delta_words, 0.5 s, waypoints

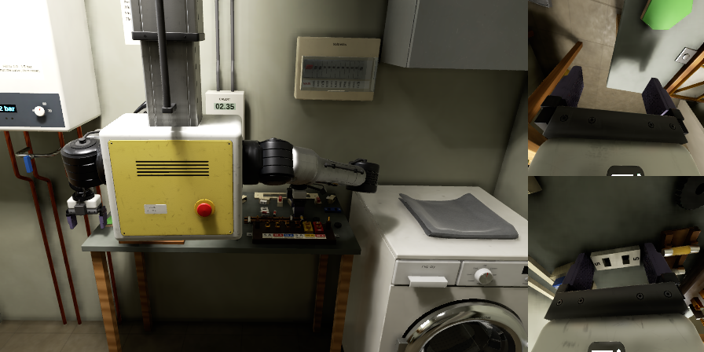R 155 682 1338, 0 100 0, 4 0 -100, 79. L -612 643 1120, 0 100 0, 100 0 6, 94. Base. Camera 698, 1 37 93, 100 -2 0

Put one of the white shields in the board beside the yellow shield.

R down 3 tipaway 0 close 15 L right 0 B500500500
